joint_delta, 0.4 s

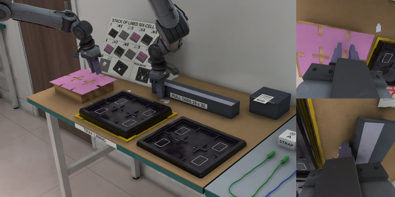R joints 27 4 -61 56 -49 -55 -3, 381 -2 19, 0 2 -100, 97 25 0, 0. L joints -27 40 -13 113 -38 -56 70, 268 299 102, 21 0 -98, 0 -100 0, 24. Torso joints 653. Base. Camera -727 -1087 732, 62 66 -42, 70 -71 -7

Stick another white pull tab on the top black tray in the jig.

R501497494487513509491500
